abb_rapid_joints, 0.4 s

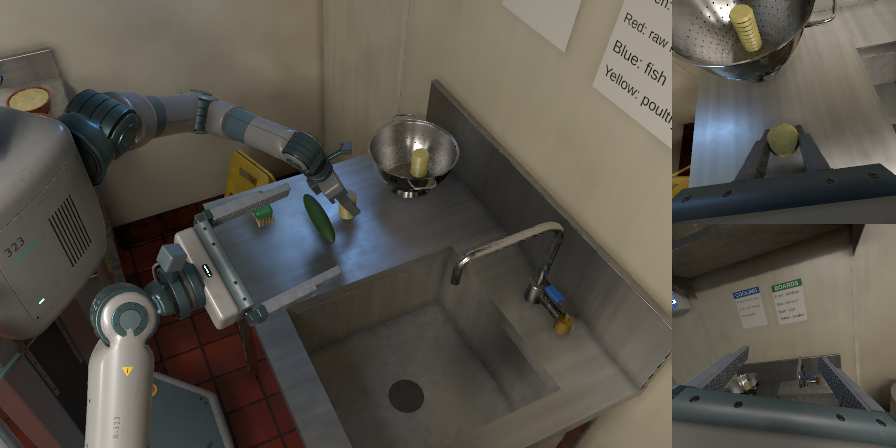R joints 67 24 -41 135 44 -65 -120, 559 67 1433, 57 82 -7, 76 -55 -35, 128. L joints -17 56 12 121 -148 86 62, 448 599 933, 35 33 -88, 69 -73 0, 44. Torso joints 840. Camera 788 -433 2058, -23 63 -74, 94 35 0
T_ROB_R: MoveAbsJ [67.3,23.6,-41.4,134.6,43.7,-65.4,-120.1], vmax, fine, tool0;
T_ROB_R: g_MoveTo 128.0;
T_ROB_L: MoveAbsJ [-17.3,55.9,11.9,121.2,-147.8,86.1,61.6], vmax, fine, tool0;
T_ROB_L: g_MoveTo 43.8;
Set_torso [840.2];

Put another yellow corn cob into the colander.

T_ROB_R: MoveAbsJ [67.3,23.7,-41.3,134.7,43.7,-65.4,-120.0], vmax, fine, tool0;
T_ROB_L: MoveAbsJ [-16.3,59.5,16.6,124.8,-141.9,91.9,62.4], vmax, fine, tool0;
T_ROB_L: g_MoveTo 37.9;
